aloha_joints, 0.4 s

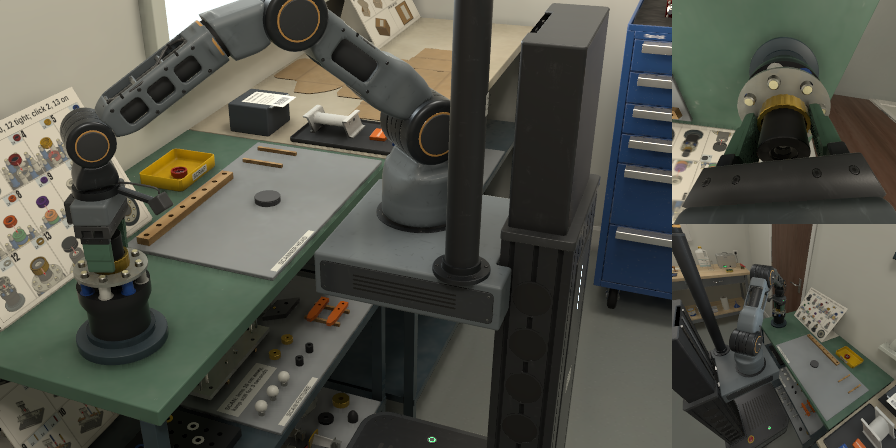R joints -47 40 80 0 60 27, 430 393 981, 1 0 -100, -34 94 0, 58. Torso joints 526. Base. Camera -353 1289 1626, 36 -80 -47, -92 -39 -3
[-0.817, 0.701, 1.394, -0.007, 1.042, 0.477, 0.62, 0.526, 0.000, 0.000, 0.000]

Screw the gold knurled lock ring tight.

[-0.813, 0.699, 1.398, -0.001, 1.039, 1.284, 0.48, 0.526, 0.000, 0.000, -0.001]
